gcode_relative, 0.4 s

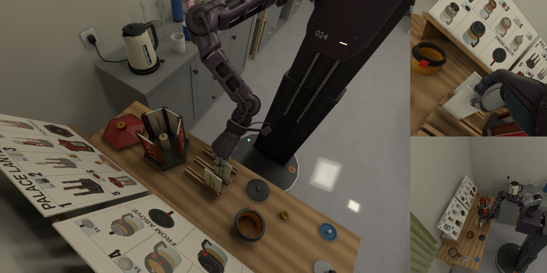R 512 -55 153, 15 1 -99, 99 5 15, 5, tips 13 31 104, 20 49 105, 5 48 106, -8 34 56, -18 33 50. Base. Camera 757 77 732, -41 -35 -84, -66 75 1

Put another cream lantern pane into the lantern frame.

G91 G1 X0.0 Y0.0 Z0.0 A0.0 B0.0 C0.0 S0.0
M100 (thumb) 0.5 4.9 -2.0
M100 (index) -0.3 -3.3 -1.2
M100 (middle) -0.3 -3.3 -1.9
